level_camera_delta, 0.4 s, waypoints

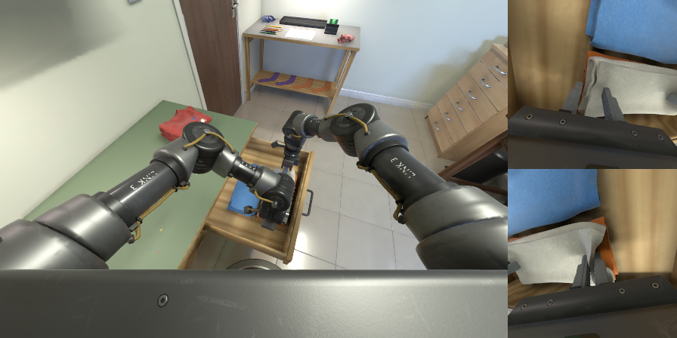R 148 684 458, -12 96 -23, 33 26 91, 9. L 70 684 248, 6 97 25, 34 -26 91, 37. Base. Head 0 54. Camera 1383, 0 81 58, 100 0 0

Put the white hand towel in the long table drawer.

R507487520506500498541 L492487480495500502514 B500500500 E500500
